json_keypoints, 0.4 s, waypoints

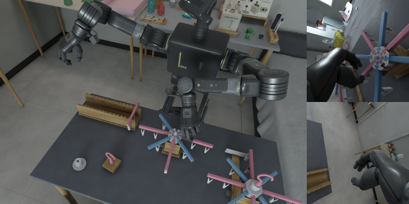R 467 -458 340, -17 -16 -97, 77 -63 -4, 23, tips 15 28 125, 24 66 126, 6 66 125, -10 40 66, -22 39 60. L 478 114 144, -2 42 -91, -100 -9 -2, 23, tips 15 -28 124, 23 -65 125, 6 -66 125, -10 -40 63, -21 -39 57. Base. Camera 1001 114 861, -64 -23 -73, -39 92 6
{"right": {"points": [487.4, -439.4, 457.1, 449.9, -444.5, 341.2, 483.3, -471.8, 339.6], "thumb": [14.6, 27.6, 124.6], "index": [23.6, 65.8, 125.6], "middle": [6.5, 65.8, 125.2], "ring": [-10.1, 40.1, 65.9], "little": [-21.7, 39.4, 59.8]}, "left": {"points": [479.8, 63.0, 253.3, 456.7, 111.6, 144.0, 499.0, 115.4, 145.0], "thumb": [14.9, -27.9, 124.5], "index": [23.2, -65.0, 125.4], "middle": [6.2, -65.7, 125.4], "ring": [-9.8, -40.5, 63.4], "little": [-21.3, -39.0, 57.2]}, "base": [0.0, 0.0, 0.000]}

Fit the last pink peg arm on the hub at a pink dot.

{"right": {"points": [487.0, -439.6, 457.2, 449.4, -444.5, 341.3, 483.1, -472.1, 339.7], "thumb": [14.7, 27.7, 124.6], "index": [23.6, 66.2, 125.7], "ring": [-10.1, 40.9, 65.3], "little": [-21.5, 39.5, 59.8]}, "left": {"points": [452.0, 3.6, 283.4, 442.8, 52.4, 172.1, 484.8, 41.6, 172.3], "thumb": [15.0, -27.6, 124.5], "index": [24.2, -66.0, 125.4], "middle": [6.2, -65.5, 125.4], "ring": [-9.9, -40.0, 66.1], "little": [-21.3, -38.8, 59.6]}, "base": [0.1, -0.1, 0.000]}
